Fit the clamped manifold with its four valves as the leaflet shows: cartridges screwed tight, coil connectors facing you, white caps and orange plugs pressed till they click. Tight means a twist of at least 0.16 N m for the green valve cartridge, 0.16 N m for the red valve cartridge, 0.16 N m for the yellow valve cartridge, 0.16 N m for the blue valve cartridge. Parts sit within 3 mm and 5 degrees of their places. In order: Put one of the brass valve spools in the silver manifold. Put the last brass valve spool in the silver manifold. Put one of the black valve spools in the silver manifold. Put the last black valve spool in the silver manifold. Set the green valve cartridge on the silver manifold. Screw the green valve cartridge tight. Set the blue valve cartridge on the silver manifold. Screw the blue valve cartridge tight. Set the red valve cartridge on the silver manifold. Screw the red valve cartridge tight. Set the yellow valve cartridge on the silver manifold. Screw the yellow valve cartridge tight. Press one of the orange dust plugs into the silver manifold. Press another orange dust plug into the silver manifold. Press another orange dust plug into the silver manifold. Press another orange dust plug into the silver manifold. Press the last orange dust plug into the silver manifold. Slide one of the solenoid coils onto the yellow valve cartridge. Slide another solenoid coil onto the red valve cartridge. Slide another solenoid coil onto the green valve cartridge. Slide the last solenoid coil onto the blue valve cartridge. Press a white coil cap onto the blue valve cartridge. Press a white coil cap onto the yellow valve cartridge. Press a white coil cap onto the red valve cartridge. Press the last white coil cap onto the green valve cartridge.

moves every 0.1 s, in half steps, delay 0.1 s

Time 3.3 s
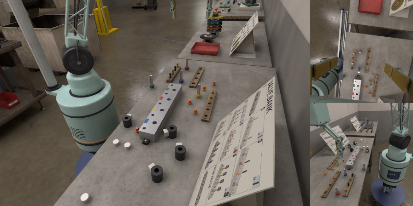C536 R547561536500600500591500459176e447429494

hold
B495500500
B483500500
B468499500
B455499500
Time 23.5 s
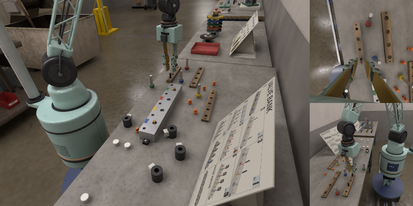C536 R515621506500600500578500437031e455439478

hold
R502500501
hold
hold
hold
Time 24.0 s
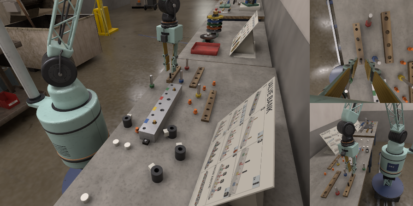C536 R516621506500600500578500437031e455439478

R499516502
R497530501
R497532501
R500520500
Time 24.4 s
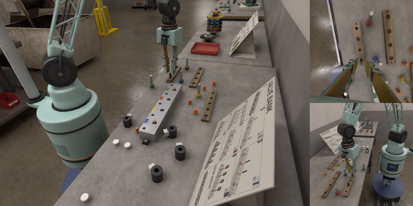C536 R515625507500600500578500437031e457440479

R500510500
hold
hold
hold
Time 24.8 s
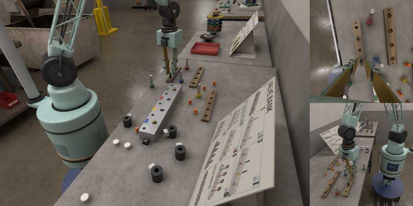C536 R515627507500600500578500437031e459441480

R500500500500500500469
hold
hold
hold
hold
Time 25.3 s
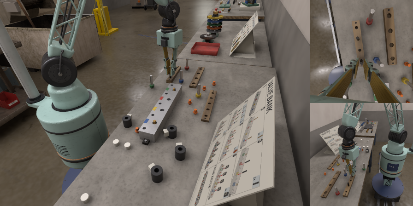C536 R515627507500600500578500437012e459441480

hold
R500496500
R500476500
R499454496
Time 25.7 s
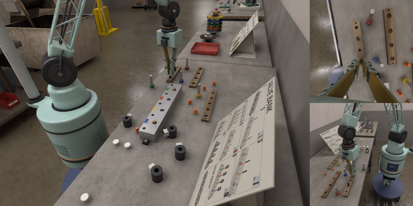C536 R515626507500600500578500437011e459441480

R497432476
R496426451
R492440418
R492466393
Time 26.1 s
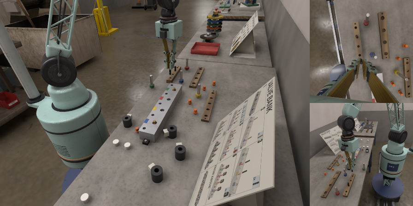C536 R515612500501600501578500437011e449435473

R490486377
R488494377
R488498377
R488502377
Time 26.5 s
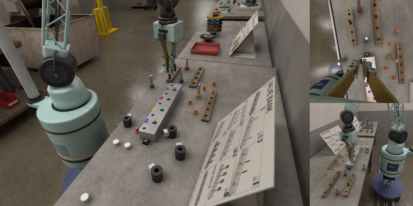C536 R512609472501600503578502437011e442430456

R489504375
R489504379
R490506392
R490512411
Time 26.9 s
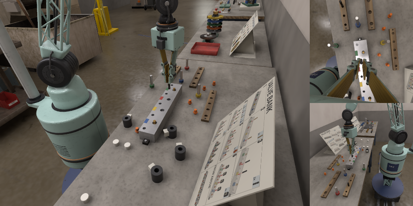C536 R510609450501600504578502437011e440429448

R494520439
R496524465
R498518487
hold
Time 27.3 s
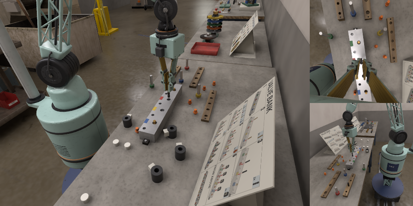C536 R508613439500600501577501437011e442430442

hold
hold
R500512500
R500522500
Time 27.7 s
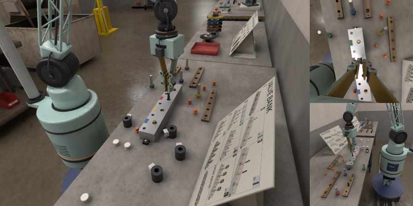C536 R508614439500600500578500437011e443430442

R502526501
R500524500
R500528500
R500534500
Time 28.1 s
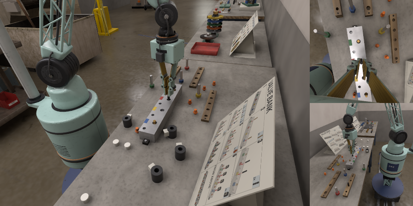C536 R508619439500600500578500437011e448432442

R500530500
R500520500
R500510500
hold
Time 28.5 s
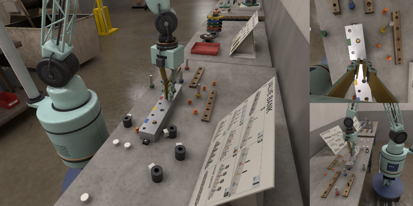C536 R508625439500600500578500437011e454435442

hold
hold
R500500500500500500520
hold
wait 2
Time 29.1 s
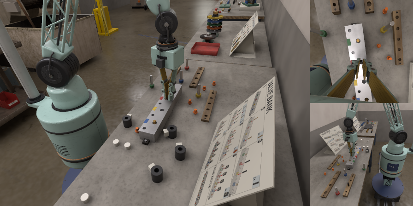C536 R508625439500600500578500437011e455435442

hold
hold
R499496502
R502476507
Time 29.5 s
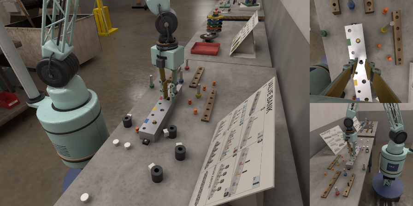C536 R508625439500600500578500437031e455435442

R504454520
R509442553
R516444589
R521460613
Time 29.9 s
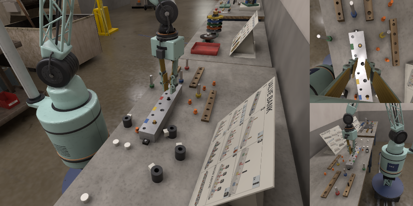C536 R510614449500600500577499437031e445431447

R522476624
R524492631
R523498635
R523502635
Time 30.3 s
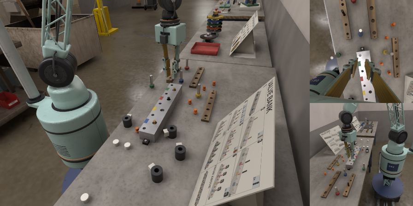C536 R514610472500600498577498437031e445431457

R522500632
R522500632
R522502632
R524508633
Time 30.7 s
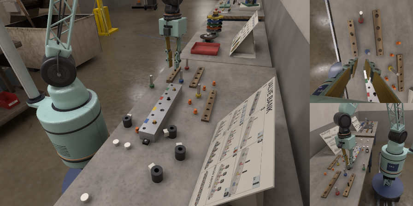C536 R519610499500600497577498437031e449435471

R523516629
R519528613
R515540593
R511544558
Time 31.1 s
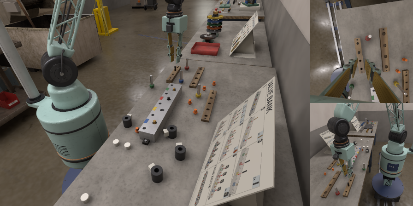C536 R524614524500600497578499437031e455441485

R504540528
R501524509
hold
hold
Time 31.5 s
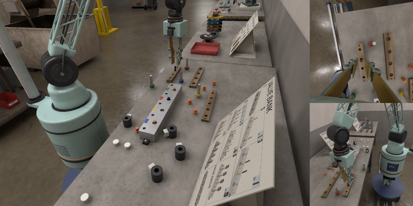C536 R525621530499600499578500437031e461445491

hold
R500516500
R500530500
R500534500
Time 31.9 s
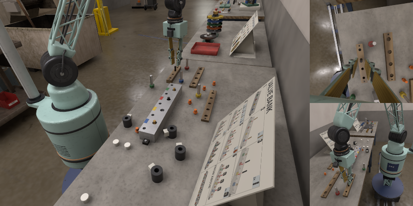C536 R525623530500600500578500437031e461445491

R500522500
R500510500
R500504500
hold
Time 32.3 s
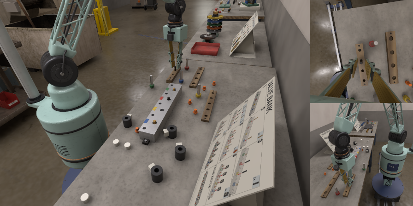C536 R525627530500600500578500437031e464448493

hold
R500498500500500500469
hold
R500500500
hold
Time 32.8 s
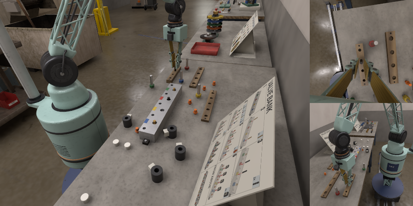C536 R525627529500600500578500437014e464448493

hold
hold
R500496500
R500476500
R499450496
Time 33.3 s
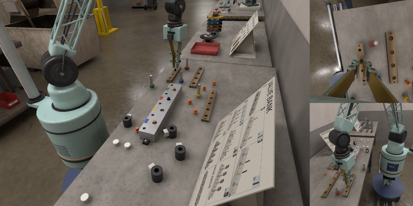C536 R525625530500600500578500437011e463447492

R495426475
R488422450
R481442414
R476470388
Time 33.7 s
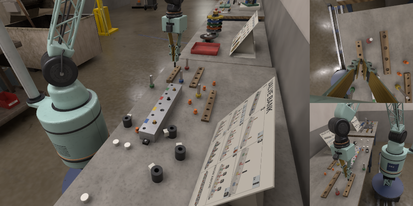C536 R523611523501600501578500437011e455441485

R473490372
R471498372
R471500372
R471502370
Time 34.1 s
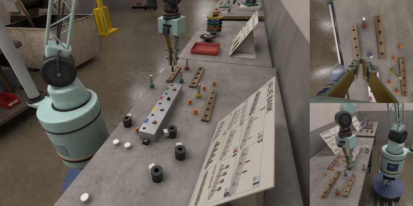C536 R517609497501600503578501437011e447434470

R471500370
R471502370
R471502370
R471502372
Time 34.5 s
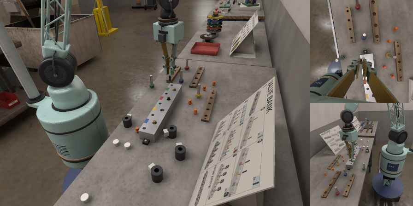C536 R511609470501600503578502437011e442430457

R471502372
R471502372
R473504372
R473502377
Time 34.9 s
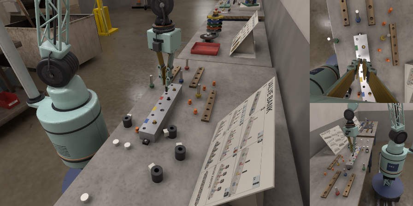C536 R505609440501600504578502437011e437428442

R474506387
R476512401
R484520430
R490524459
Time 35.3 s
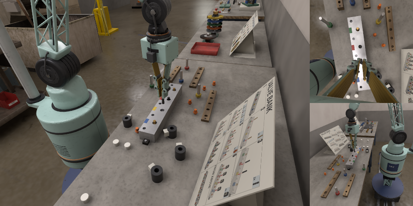C536 R500611420501600503577501437011e436428433

R497518484
R500508494
hold
R500500500
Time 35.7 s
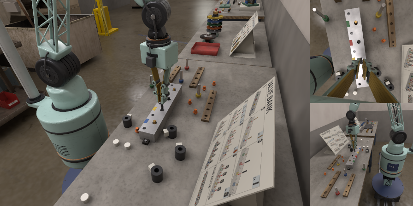C536 R499613418500600500578500437011e438429433

R500502500
R500510500
R500522500
R500526500
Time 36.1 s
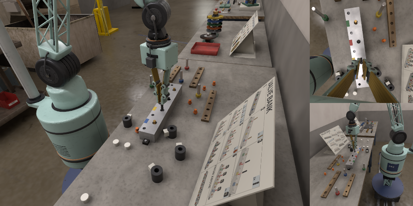C536 R499615418500600500578500437011e439429433

R500524500
R500528500
R500534500
R500530500
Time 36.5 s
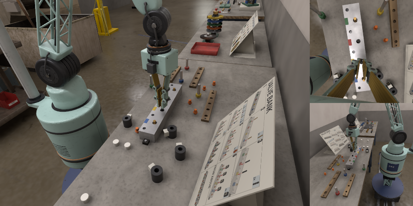C536 R499621418500600500578501437011e445431431

R500522500
hold
hold
hold
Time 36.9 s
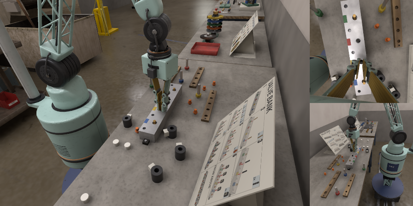C536 R499625418500600500578500437011e450434430

R500502500
R500500500500500500527
hold
hold
hold
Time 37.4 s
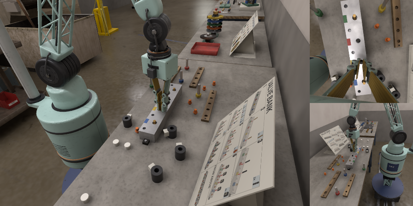C536 R499625418500600500578500437012e450434430

hold
hold
R500498500
R501480504500494500500
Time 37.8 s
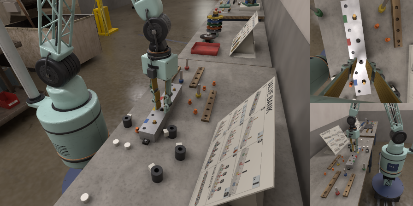C536 R499625418500600500578500437038e450434430

R498460512500488500500
R492442539500480500500
R487440567500470500500
R481450595500464500500
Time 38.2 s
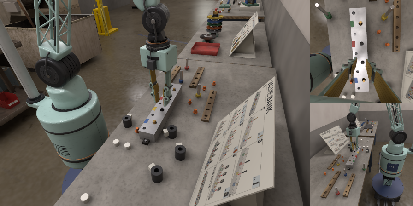C536 R498616424500600500584500446038e442430434

R479468609502460501500
R478484617504458501500
R476490616504458501500
R475496614505458504500
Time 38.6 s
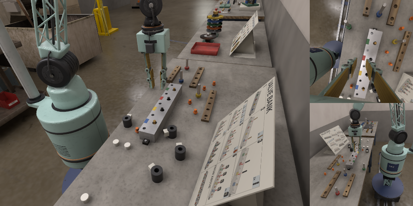C536 R495609446501600498596498472038e430426445

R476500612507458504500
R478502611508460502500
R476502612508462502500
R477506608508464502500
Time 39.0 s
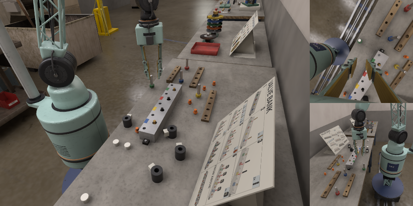C536 R490609469501600497600499501038e427425455

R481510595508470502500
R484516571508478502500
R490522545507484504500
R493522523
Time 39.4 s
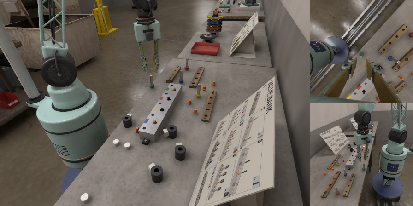C536 R487611487501600497598499521038e428426463

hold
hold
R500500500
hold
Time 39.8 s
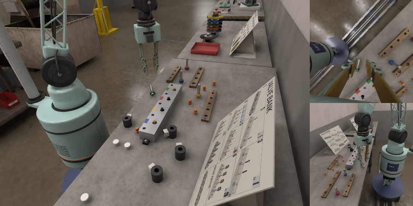C536 R487613489500600499597500523038e431427465

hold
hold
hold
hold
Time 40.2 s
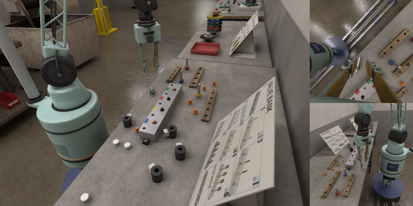C536 R487613489500600500597500523038e431427465

B497500500
B489500500
B476499500
B463499500
R501500498 B453500500
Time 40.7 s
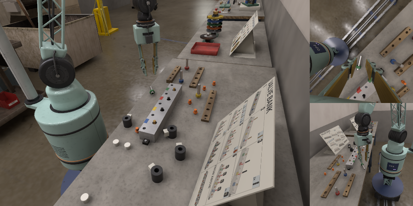C536 R485613485500600499597501523038e430427461

B445499500
B440499500
B437499500
B437499501
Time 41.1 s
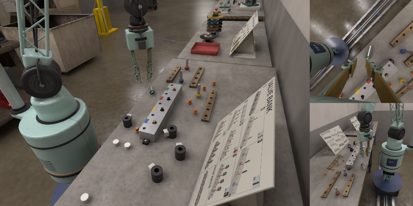C536 R475613462499600500597501523038e418427435

B439499500
B444499500
B451499500
B461500500
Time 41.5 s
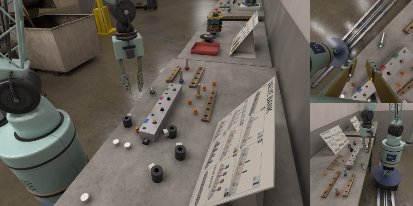C536 R466613441500600500597500523038e411427417

B472500500
B484500500
hold
hold
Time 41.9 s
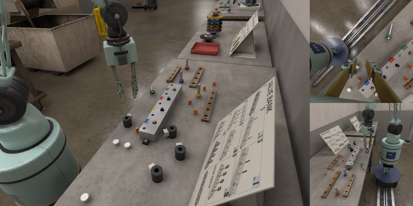C536 R461613429500600501597500523038e406427405

hold
hold
hold
R507498517492500500500
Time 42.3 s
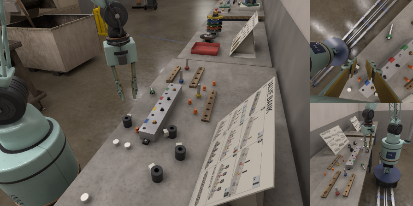C536 R461613430500600500597500523038e406427406

R515494538484502497500
R525496556476502497500
R527498561472502496500
R530502566470504495500
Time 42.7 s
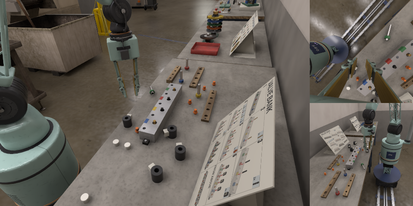C536 R464612436501599490598501522038e408429413

R529500570466504494500
R532502573464504493500
R533504577463504493500
R534506578461504492500
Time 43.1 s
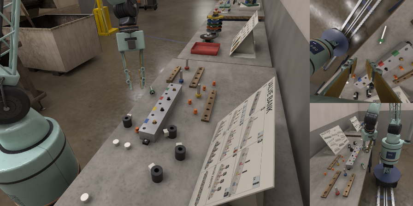C536 R470612450504594467598503519038e415436433

R533508575459502491500
R532512573459502491500
R531516570461502492500
R529524568463502491500
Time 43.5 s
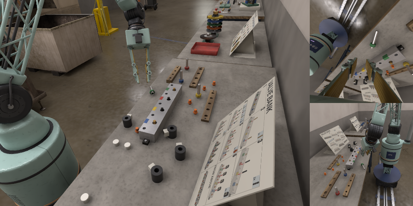C536 R478613466506581441599503515038e424452460

R528530565463500491500
R525538556465500491500
R521550546467500492500
R513554531473500494500
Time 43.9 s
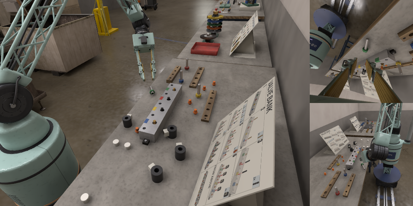C536 R484618479509563423599502512038e432474484

R507550517480500496500
R501532503489498496500
R501516498
R499504497
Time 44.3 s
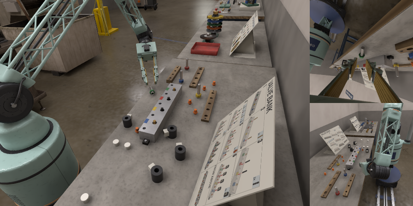C536 R486628484509550414599500511038e437491497

hold
hold
R499522502
R499542502500498500500
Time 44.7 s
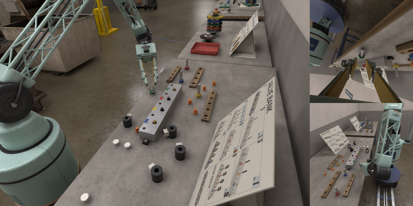C536 R486628484511550414599500512038e437492498

R499546502
R498534499
R500518500
hold
